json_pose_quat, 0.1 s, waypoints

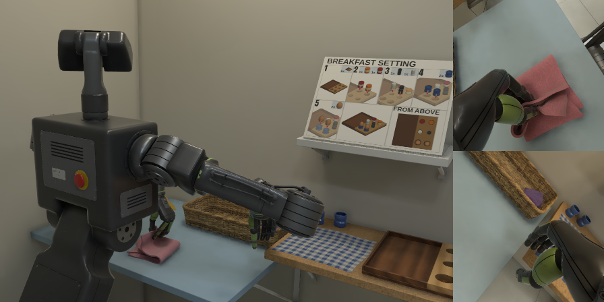R 422 -253 123, 1 1 -100, 96 28 1, 45, tips 15 17 124, 21 76 125, 4 77 125, -12 77 122, -27 79 109. L 377 136 55, -20 30 -93, -13 93 33, 0, tips 15 -36 126, 22 -52 126, 2 -50 125, -13 -47 122, -27 -49 109. Base. Camera -708 -872 707, 81 53 -23, 55 -83 2
{"right": {"position": [0.422, -0.253, 0.123], "rotation": [0.000, -0.601, -0.799, -0.006], "gripper": 0.045, "thumb": [0.015, 0.017, 0.124], "index": [0.021, 0.076, 0.125], "middle": [0.004, 0.077, 0.125], "ring": [-0.012, 0.077, 0.122], "little": [-0.027, 0.079, 0.109]}, "left": {"position": [0.377, 0.136, 0.055], "rotation": [0.090, 0.083, -0.979, -0.163], "gripper": 0.000, "thumb": [0.015, -0.036, 0.126], "index": [0.022, -0.052, 0.126], "middle": [0.002, -0.050, 0.125], "ring": [-0.013, -0.047, 0.122], "little": [-0.027, -0.049, 0.109]}, "base": [0.000, 0.000, 0.000]}

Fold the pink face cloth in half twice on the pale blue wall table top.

{"right": {"position": [0.422, -0.252, 0.123], "rotation": [-0.001, -0.601, -0.799, -0.006], "gripper": 0.044, "middle": [0.004, 0.076, 0.125], "ring": [-0.012, 0.076, 0.122]}, "left": {"position": [0.355, 0.136, 0.053], "rotation": [0.068, 0.128, -0.975, -0.166], "thumb": [0.020, -0.077, 0.105], "index": [0.019, -0.030, 0.116], "middle": [0.005, -0.041, 0.120], "ring": [-0.013, -0.048, 0.122], "little": [-0.028, -0.050, 0.109]}}
